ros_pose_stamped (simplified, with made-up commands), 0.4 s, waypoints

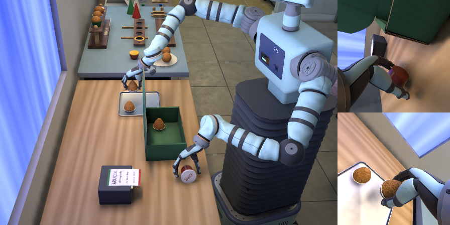R 630 -285 85, 1 0 -100, 96 -30 1, 47, tips 13 8 105, 17 69 106, 3 68 105. L 545 258 29, 6 46 -89, -99 12 0, 74, tips 13 4 105, 18 -82 105, 3 -82 105. Base. Camera 922 1094 989, -26 -76 -60, -95 30 4
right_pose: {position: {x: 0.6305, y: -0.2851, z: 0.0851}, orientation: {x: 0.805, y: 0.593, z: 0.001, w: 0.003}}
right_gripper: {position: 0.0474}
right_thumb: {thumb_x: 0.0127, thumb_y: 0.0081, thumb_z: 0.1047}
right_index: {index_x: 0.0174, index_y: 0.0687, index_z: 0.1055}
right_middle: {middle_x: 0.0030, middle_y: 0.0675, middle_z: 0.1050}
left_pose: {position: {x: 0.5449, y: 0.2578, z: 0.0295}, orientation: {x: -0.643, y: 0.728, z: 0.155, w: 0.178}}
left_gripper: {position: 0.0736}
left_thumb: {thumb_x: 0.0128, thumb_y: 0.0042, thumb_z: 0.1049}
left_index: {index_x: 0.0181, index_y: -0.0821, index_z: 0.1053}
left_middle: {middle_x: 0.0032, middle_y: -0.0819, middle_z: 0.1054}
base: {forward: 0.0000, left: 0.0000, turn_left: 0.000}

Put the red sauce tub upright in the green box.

right_pose: {position: {x: 0.5568, y: -0.2018, z: 0.1095}, orientation: {x: 0.794, y: 0.608, z: -0.002, w: 0.000}}
right_gripper: {position: 0.0328}
right_thumb: {thumb_x: 0.0127, thumb_y: 0.0131, thumb_z: 0.1046}
right_index: {index_x: 0.0173, index_y: 0.0654, index_z: 0.1055}
right_middle: {middle_x: 0.0030, middle_y: 0.0659, middle_z: 0.1047}
left_pose: {position: {x: 0.5446, y: 0.2593, z: 0.0300}, orientation: {x: -0.660, y: 0.749, z: 0.032, w: 0.034}}
left_gripper: {position: 0.0743}
left_thumb: {thumb_x: 0.0129, thumb_y: 0.0049, thumb_z: 0.1048}
left_index: {index_x: 0.0181, index_y: -0.0817, index_z: 0.1052}
left_middle: {middle_x: 0.0033, middle_y: -0.0818, middle_z: 0.1054}
base: {forward: 0.0001, left: 0.0000, turn_left: 0.000}
